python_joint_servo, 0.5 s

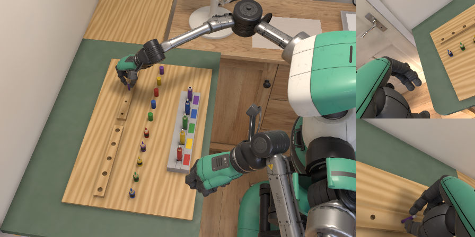R joints 114 38 -102 77 -117 67 -113, 713 -223 58, 4 -1 -100, 94 -34 4, 2, tips 15 34 125, 16 58 126, 6 44 75, -10 40 66, -22 39 60. L joints 138 77 -72 132 97 -106 62, 381 248 280, 0 -1 -100, -99 -15 1, 42, tips 15 -18 124, 23 -75 125, 6 -75 125, -10 -40 66, -21 -39 59. Torso joints 150. Base. Camera 387 698 1121, 9 -59 -80, -99 -15 0
right.servo_j([1.989, 0.664, -1.784, 1.350, -2.041, 1.162, -1.976])
right.gripper.move(0.002)
right.move_thumb(0.015, 0.034, 0.125)
right.move_index(0.016, 0.058, 0.126)
right.move_middle(0.006, 0.044, 0.075)
right.move_ring(-0.010, 0.040, 0.066)
right.move_little(-0.022, 0.039, 0.060)
left.servo_j([2.413, 1.339, -1.258, 2.299, 1.697, -1.843, 1.090])
left.gripper.move(0.042)
left.move_thumb(0.015, -0.018, 0.124)
left.move_index(0.023, -0.075, 0.125)
left.move_middle(0.006, -0.075, 0.125)
left.move_ring(-0.010, -0.040, 0.066)
left.move_little(-0.021, -0.039, 0.059)
torso.move(0.150)
base.move(0.000, 0.000, 0.000)

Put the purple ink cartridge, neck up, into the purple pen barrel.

right.servo_j([1.985, 0.664, -1.785, 1.349, -2.043, 1.158, -1.974])
right.gripper.move(0.000)
right.move_thumb(0.015, 0.043, 0.122)
right.move_index(0.017, 0.048, 0.123)
right.move_middle(0.006, 0.044, 0.072)
right.move_ring(-0.010, 0.040, 0.064)
right.move_little(-0.021, 0.039, 0.058)
left.move_thumb(0.015, -0.017, 0.124)
left.move_little(-0.021, -0.040, 0.059)
